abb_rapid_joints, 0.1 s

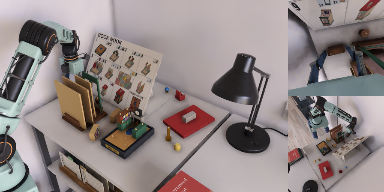R joints -15 40 35 86 -23 64 37, 450 337 39, -5 -1 -100, 30 -95 0, 80. Torso joints 184. Base. Camera 25 -810 817, 48 67 -57, 80 -60 -3
MoveAbsJ [-14.7,39.8,35.1,86.4,-22.5,64.0,36.9], vmax, fine, tool0;
g_MoveTo 79.6;
Set_torso [184.1];
Set_base [0.0,0.0,0.0];

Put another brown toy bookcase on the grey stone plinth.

g_MoveTo 39.6;
